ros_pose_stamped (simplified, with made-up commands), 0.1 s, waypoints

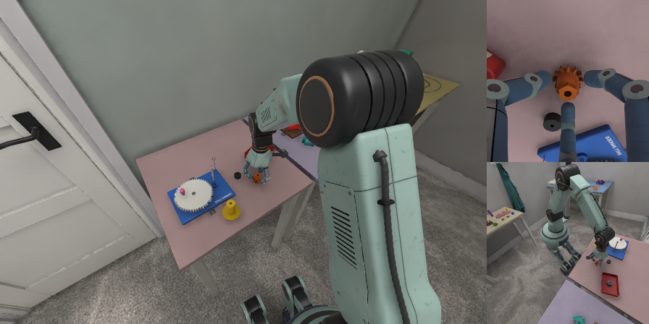R 473 -57 35, 1 0 -100, -65 76 0, 41, tips 0 -29 146, 25 14 146, -25 14 147. Base. Head -23 47. Camera 58 179 616, 63 -26 -73, -39 -92 0
pose: {position: {x: 0.4726, y: -0.0573, z: 0.0351}, orientation: {x: -0.345, y: 0.939, z: -0.002, w: 0.002}}
gripper: {position: 0.0413}
thumb: {thumb_x: 0.0000, thumb_y: -0.0289, thumb_z: 0.1460}
index: {index_x: 0.0247, index_y: 0.0142, index_z: 0.1463}
middle: {middle_x: -0.0246, middle_y: 0.0145, middle_z: 0.1466}
base: {forward: 0.0000, left: 0.0000, turn_left: 0.000}
head: {pan: -0.396, tilt: 0.814}

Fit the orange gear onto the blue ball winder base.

pose: {position: {x: 0.4731, y: -0.0579, z: 0.0309}, orientation: {x: -0.344, y: 0.939, z: -0.001, w: 0.002}}
gripper: {position: 0.0414}
thumb: {thumb_x: 0.0000, thumb_y: -0.0291, thumb_z: 0.1460}
index: {index_x: 0.0248, index_y: 0.0143, index_z: 0.1463}
middle: {middle_x: -0.0247, middle_y: 0.0146, middle_z: 0.1465}
base: {forward: -0.0005, left: -0.0001, turn_left: 0.000}
head: {pan: -0.390, tilt: 0.808}
